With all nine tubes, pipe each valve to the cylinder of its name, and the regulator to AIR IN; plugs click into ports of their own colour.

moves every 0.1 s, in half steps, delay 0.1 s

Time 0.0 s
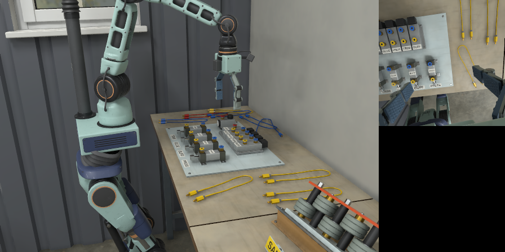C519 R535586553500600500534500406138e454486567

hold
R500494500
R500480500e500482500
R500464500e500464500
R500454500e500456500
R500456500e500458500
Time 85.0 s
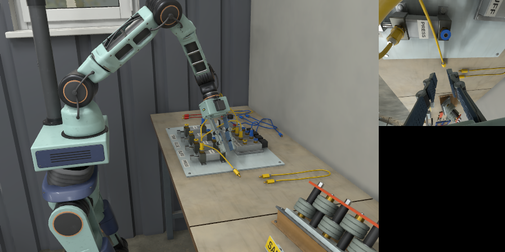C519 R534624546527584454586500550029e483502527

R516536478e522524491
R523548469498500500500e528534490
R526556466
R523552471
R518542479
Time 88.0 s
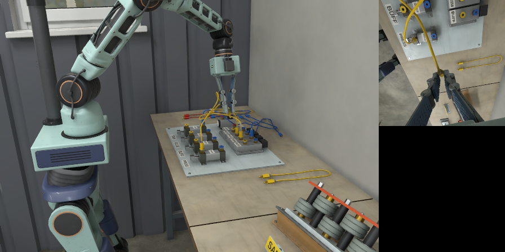C519 R535586553507597476596500527013e471489513

R456442598527522506500e485488504
R454444600528522504500e483486505
R452452600528522504500
R454462600530522503500
R451482602530522503500
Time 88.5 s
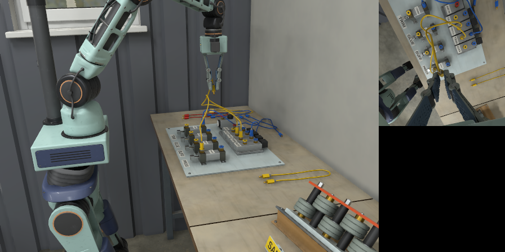C519 R523571579500600501600500507013e466485514

R449502603530524501500
R447516605531524499500
R447524605531524497500
R448536599529522497500
R451554591529520495500
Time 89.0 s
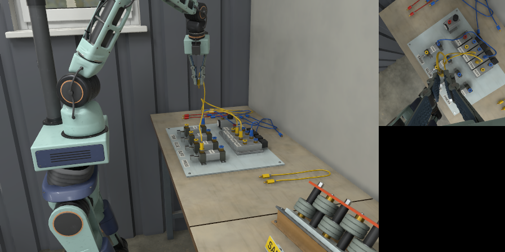C519 R508574607504596527599500485013e460481518

R457574580527520494500
R461592569525520494500
R467608555523518494500
R470614546522518491500
R477604533519514493500
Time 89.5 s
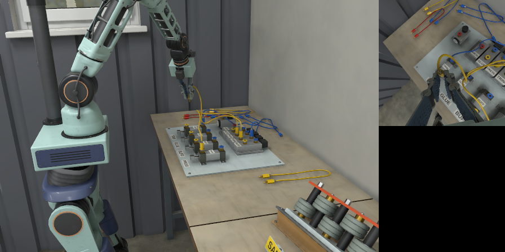C519 R498597626515587547595501468013e460482528

R480592525515512494500
R485580518511510494500
R492566511507506495500
R497546504503504496500
R500524498500502498500
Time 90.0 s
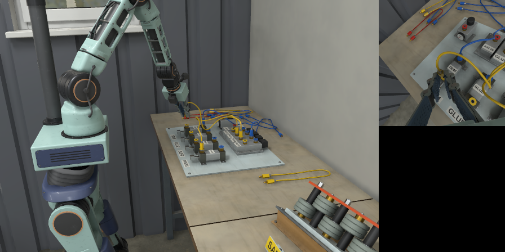C519 R494618632523580555591502459013e456487551

hold
hold
hold
R500510502502500500500
R499520504502500498500
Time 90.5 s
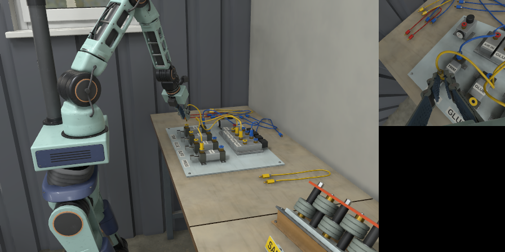C519 R494620632524580555591501459013e456489554

R500522502
R500516500
R500516500
R500516500
R500520500
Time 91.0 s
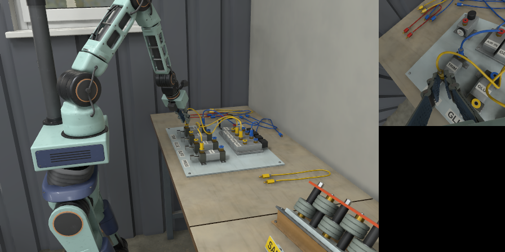C519 R493625633524579556591501459013e457492558

R500528498498500502500
R500534498495500503500
R498538498493500505500
R498546498491500505500
R498548498489500504500
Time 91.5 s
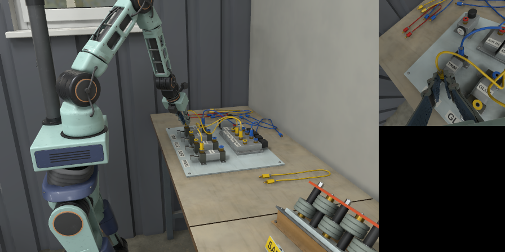C519 R494628633524579557591501459012e459494560

R498546498
R498544498
R498528498491500505500
R498512498495500505500
R498502498495500503500
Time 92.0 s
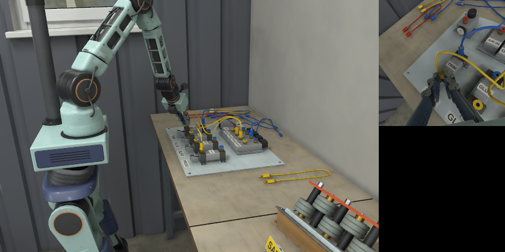C519 R494628633525579557591501459012e458494561

R498496498498500502500
R498494498
hold
hold
R498498498500498500516
R498500498
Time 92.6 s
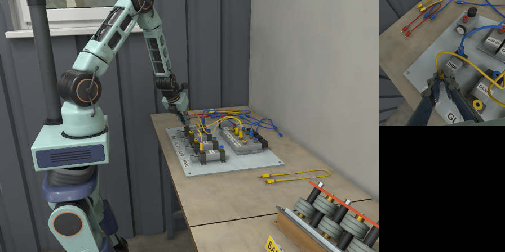C519 R494628633524579556591501459012e458493559

R498500498500500500500
R500498498
R494480487
R487458470
R481438456498502502500
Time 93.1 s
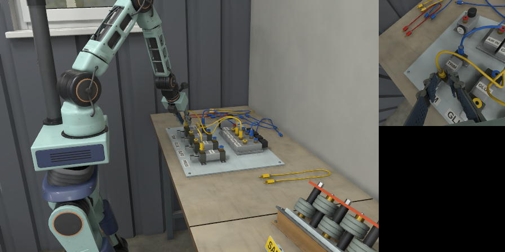C519 R493626632524579556591501459028e457492558

R478426450
R480420446498502502500
R484422445498504502500
R499434453495506503500
R514446464493506505500
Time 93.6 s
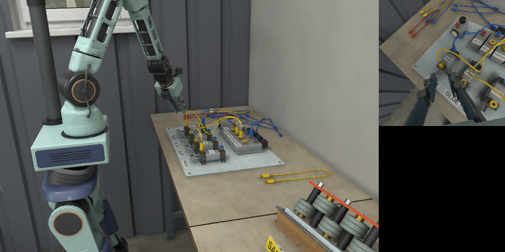C519 R488607618525580554590501457028e446478538

R523450467491508505500
R532446463491512505500
R544436452489514506500e483490443
R555428444486518510500e473488455
R558422442484518514500e470490471
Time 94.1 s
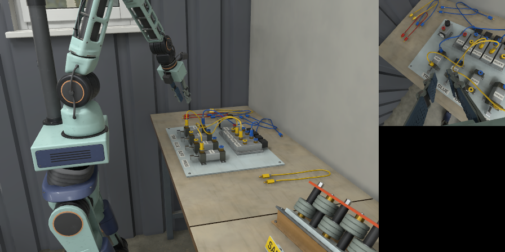C519 R495591606527586544585500448028e442473519

R565420435484520514500e477494482
R570434430484522514500e500500488
R577454425481524515500e528508488
R586478417481526517500e557520487
R587500415483526518500e573528485
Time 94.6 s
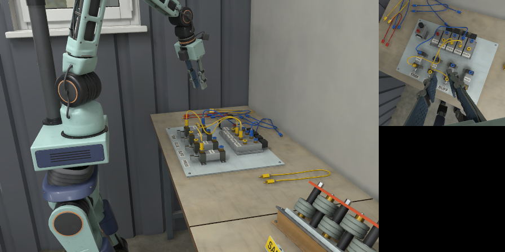C519 R512573589522594525574501432028e440473514

R585522414483526518500e583536487
R580538418483526518500
R577558423485524518500
R574570427487522516500
R572576428489522517500
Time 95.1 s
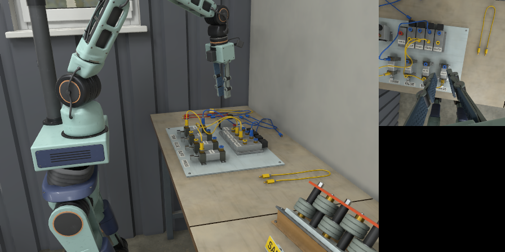C519 R535579567508599507555501417028e463483510

R570574428489522517500
R570576426489522517500
R570574428491522517500
R570576428491522519500
R570574432491520517500
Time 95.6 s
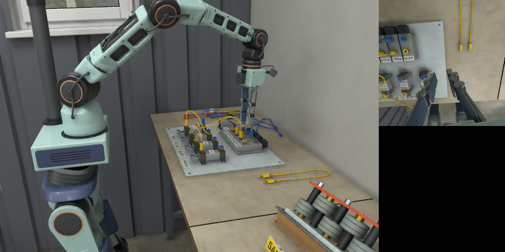C519 R554600547491600498537501407028e485504510

R562570439494518515500
R555564446496516514500
R539560458496512510500
R524554474497508506500
R512532488
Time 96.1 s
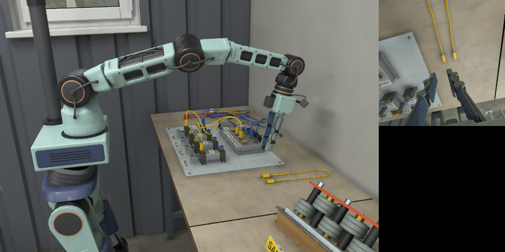C519 R569618531475597496521501402028e502537515

R505514497
hold
R502498500
hold
hold
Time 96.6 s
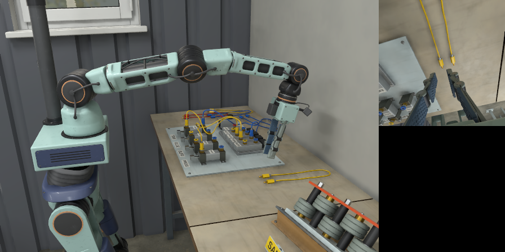C519 R571622530475597495520501402028e503543517

R498514500
R494536499
R492556499
R492566499
R492562499
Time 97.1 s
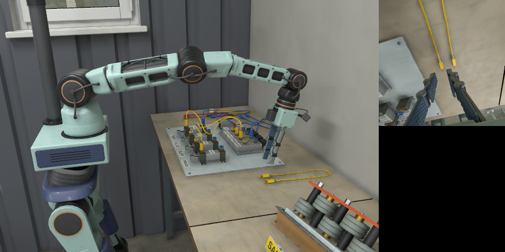C519 R570629529475597495520500402028e503544516

R492554499e500516488
R494540499e500512490
R496528497498502500500e499510496
R498516500e499508496
R500506500500500500500e499502496
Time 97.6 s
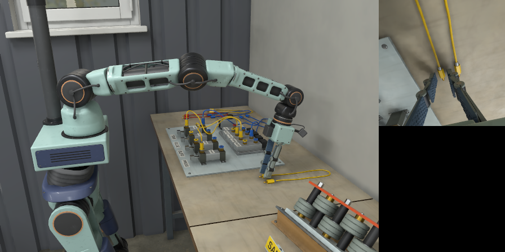C519 R568642529475597495519500402028e504549514

R500500500e498498498
R500500500500500500472e498498500
Re498500500
hold
hold
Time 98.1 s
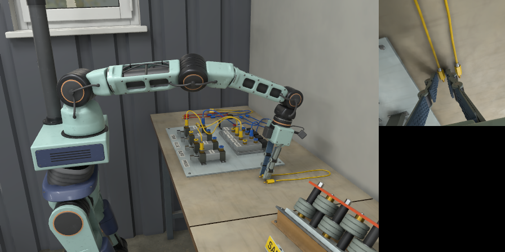C519 R568643529475597495519500402017e504549514

hold
hold
hold
hold
R500492500500510500500
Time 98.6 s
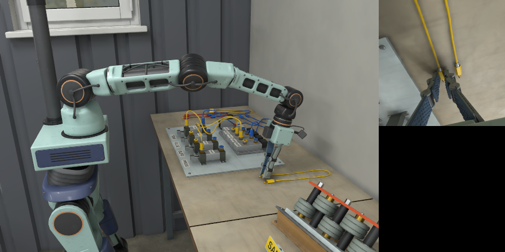C519 R568643529475597495519500402014e504549514

R498484498500520500500
R496482497500530500500
R494486497500536500500
R490494496500538500500
R490496496500538500500
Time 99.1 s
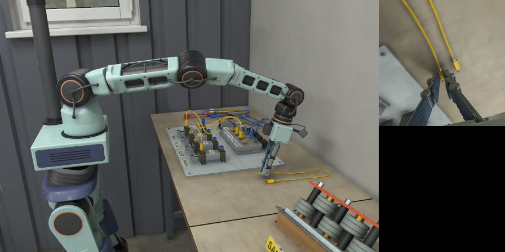C519 R567640529474597500499500400014e503546511

R488500498502540500500
R490500498502538500500
R488500496500538500500
R490498496500538500500
R488500498500540500500
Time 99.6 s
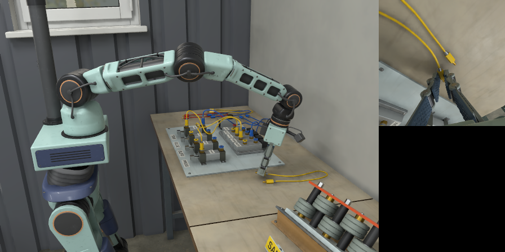C519 R564640528476597509463500407014e501539504

R488500496500540500500
R488500498500538500500
R490498496500538502500
R488498496500538502500
R488500498500538500500
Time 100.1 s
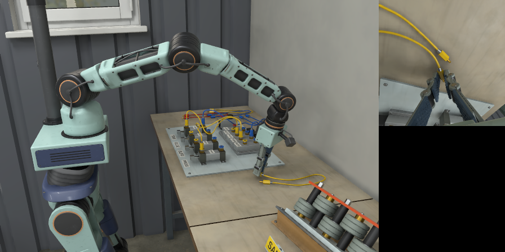C519 R561640527481597517432500427014e498531499

R488500498500538500500
R488500498500536500500
R490506498500534500500
R492514499500530500500
R496520497500520500500
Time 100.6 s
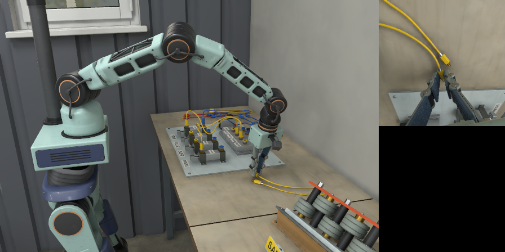C519 R558640527488597523411500454014e495524497

R500520498500512500510e501508492
R500512500500506500506e501508492
hold
hold
hold
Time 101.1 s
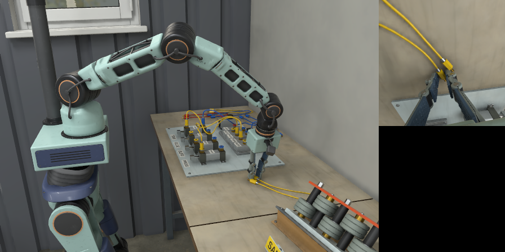C519 R558643526491597524407500464020e495524495

hold
hold
hold
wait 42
R500502500502500500500
R500500498513500506500
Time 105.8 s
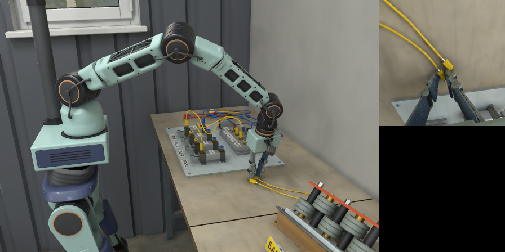C519 R558643526491597524407500464020e495524495

R503500496527500510500
R503500492533500511500
R503500494533500511500
R503502496532500513500
R503504496532500513500
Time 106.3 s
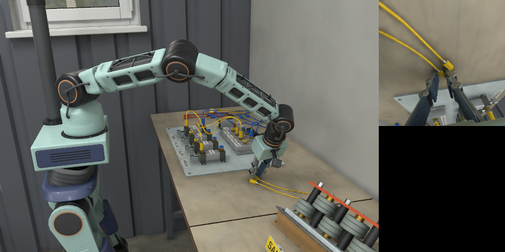C519 R558643525482586547407500464020e496536486

R503506494533502511500
R501506494531502511500
R501506496519500507500
hold
R500504502500500500500
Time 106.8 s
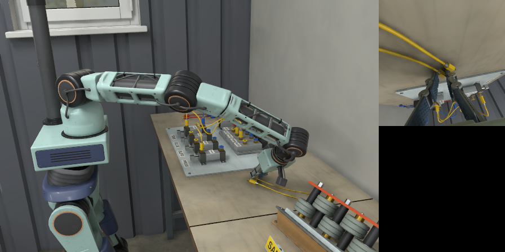C519 R559643524475571566407500464020e497556481

hold
R500504502498498500508
R500502500492494499500
R500502500486488496500
R500502500483484493500
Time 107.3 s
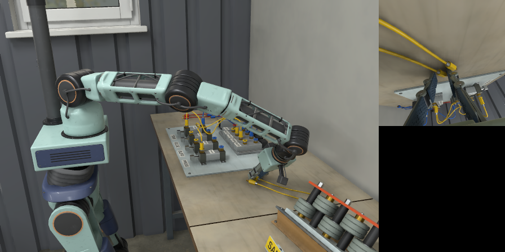C519 R559643524473573563408500461028e498556482

R502502500485484494500
R500502498490488496500
R500502498
R500502498498500500500
R500502500498502500472
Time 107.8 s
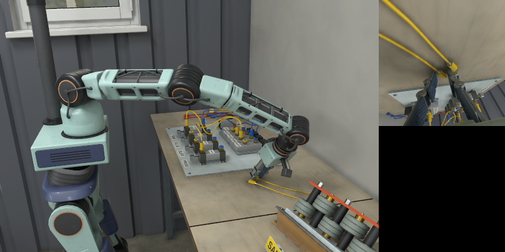C519 R559643524470579554412500452028e499553487

hold
R500502498500500500500
hold
hold
R500502502
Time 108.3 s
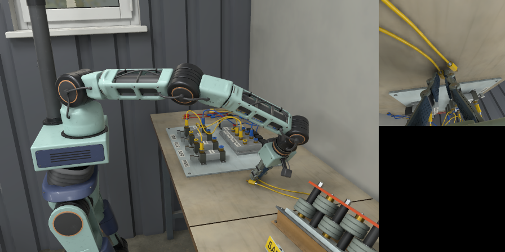C519 R559643524471579554412500453014e499552486

hold
hold
R500502502500500500514
hold
hold
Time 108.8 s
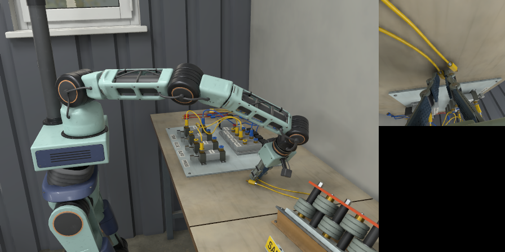C519 R559643524471579554412500453019e499552486

hold
hold
R500500502
R502492498
R508478489
R511468483
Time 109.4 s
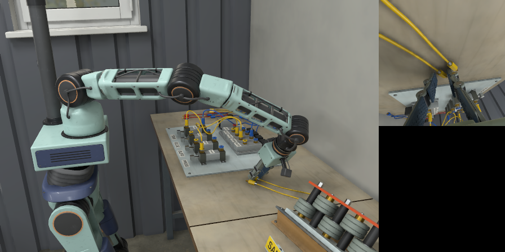C519 R559643524471579554412500453028e499552486

R511464482
R508472485
R503486492
hold
hold
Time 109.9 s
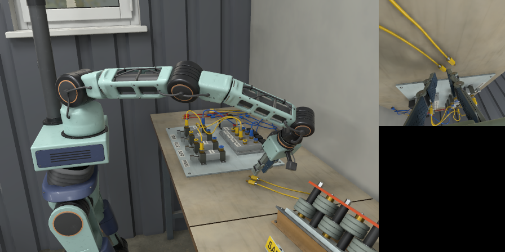C519 R561635520471579554412500453028e499551486

hold
R502486502490492496500
R502468502483482489500
R503448507475472482500
R501442504469466479500
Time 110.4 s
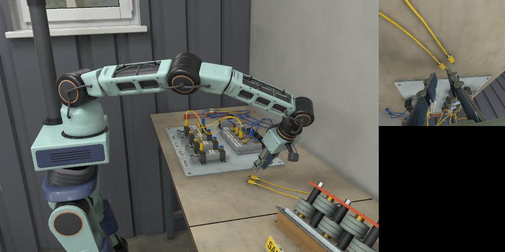C519 R561631520471585545416500445028e499545488

R501446506471466477500e483410532
R501460506475470478500
R499486504482480483500
R497506504489488490500
R498512502
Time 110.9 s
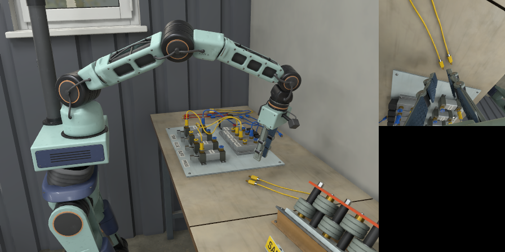C519 R561622522480596518433500426028e495524496

R500504500500498500500
hold
R500500500500500500500
R500504500
R495522503
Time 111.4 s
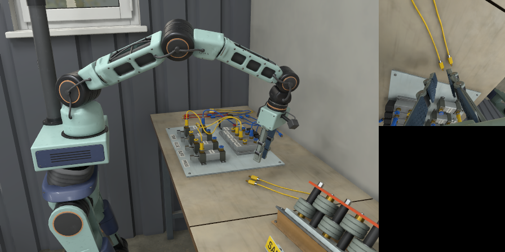C519 R561623522481597517434500425028e494523497

R491542509
R486560512
R486566514498500498500
R488560512
R491548509
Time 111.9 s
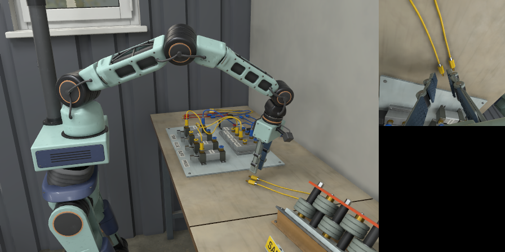C519 R558636525481597516434500425028e496526497

R495536505
R497524504
R498512502
R498504500
hold
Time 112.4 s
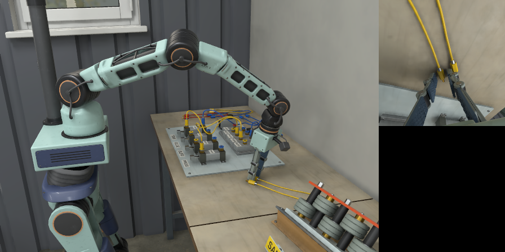C519 R557643526481597516434500425028e497530498

R500500500500500500472
hold
hold
hold
hold
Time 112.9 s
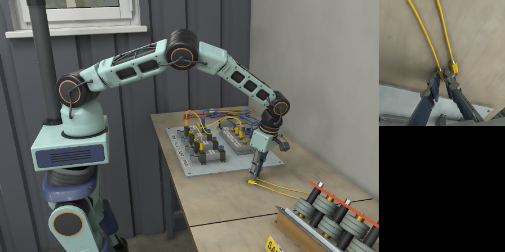C519 R557643526481597516434500425015e497530498

hold
hold
hold
hold
hold
R500488502502508500500
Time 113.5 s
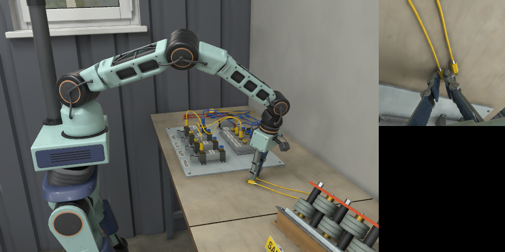C519 R557643526481597516434500425014e497530498

R499478506502518502500
R498480512502526502500
R497490520500532500500e491480494
R494496523500536500500
R494500523502536500500
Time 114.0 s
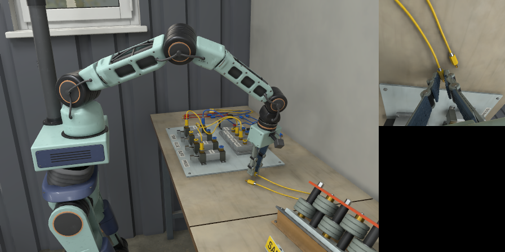C519 R557640529485597521420500441014e496526497

R495506517502530500500
R496514514502522500500
R499518508500514500500
R500520502500506500510
R500512500500502500506
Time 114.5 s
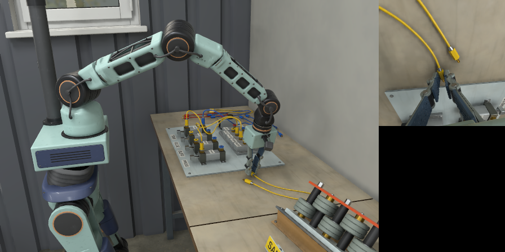C519 R556643533489596524409500459014e495523497

hold
hold
R500502500502500502500
R500500498513500506500
R501500496525500510500
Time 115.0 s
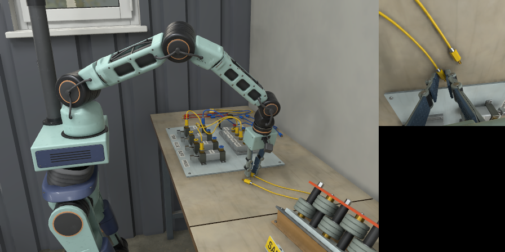C519 R556643533488596526408500460020e495524497

R503500492530500513500
R503500494532500513500
R505502497532500513500
R503502496532500513500
R503504496532500513500
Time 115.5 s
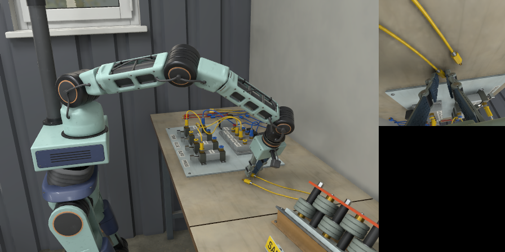C519 R556643531477583551409500459020e497539486

R503504496530500513500
R501504496519500509500
hold
hold
R500502500492494497508
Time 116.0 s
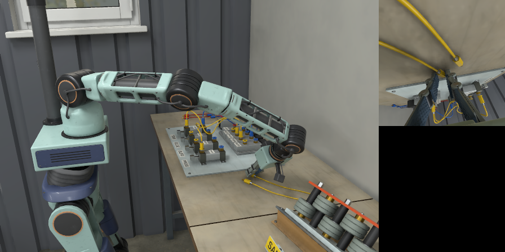C519 R557644530471570565409500459020e498556484

R502502498485488494500
R502502498483484491500
R503502496485484492500
R502502498491490494500
R503502496494496497500
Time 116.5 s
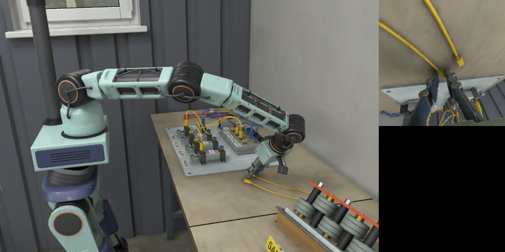C519 R557643530469579553414500449020e499551488

hold
R500502498500500500472
hold
hold
hold
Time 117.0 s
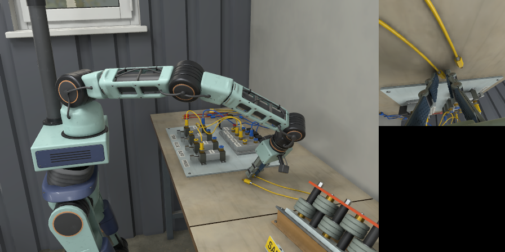C519 R557643530469579553414500449017e500551489

hold
hold
hold
hold
hold
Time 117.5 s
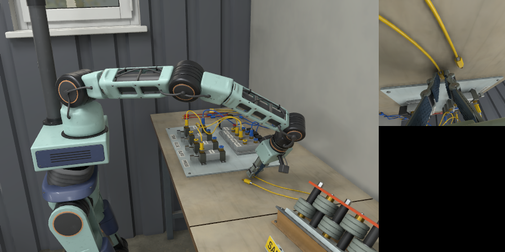C519 R557643530469579552414500449014e500551489

hold
R502502502
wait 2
R500502502
hold
R500498502
R497480504496500497500
R495454507491498494500
